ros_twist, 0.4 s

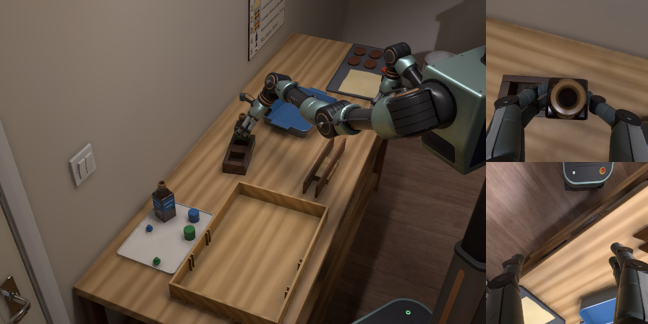R 536 -195 120, 0 0 -100, 0 100 0, 126, tips 0 -75 146, 12 74 147, -12 74 147. L 738 309 100, 35 40 -85, 75 -67 0, 46, tips 0 32 145, 12 -31 147, -12 -31 147. Base. Camera -628 1127 1229, 67 -40 -63, -51 -86 0

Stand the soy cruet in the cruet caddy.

right_twist: {linear: {x: 0.000, y: 0.000, z: 0.000}, angular: {x: 0.00, y: 0.00, z: 0.00}}
right_gripper: {position: 0.126}
right_thumb: {thumb_x: 0.000, thumb_y: 0.000, thumb_z: 0.000}
right_index: {index_x: 0.000, index_y: 0.000, index_z: 0.000}
right_middle: {middle_x: 0.000, middle_y: 0.000, middle_z: 0.000}
left_twist: {linear: {x: -0.002, y: 0.001, z: -0.016}, angular: {x: 0.00, y: 0.00, z: 0.00}}
left_gripper: {position: 0.031}
left_thumb: {thumb_x: 0.000, thumb_y: 0.000, thumb_z: 0.000}
left_index: {index_x: 0.000, index_y: 0.000, index_z: 0.000}
left_middle: {middle_x: 0.000, middle_y: 0.000, middle_z: 0.000}
cmd_vel: {linear: {x: 0.000, y: 0.000}, angular: {z: 0.000}}
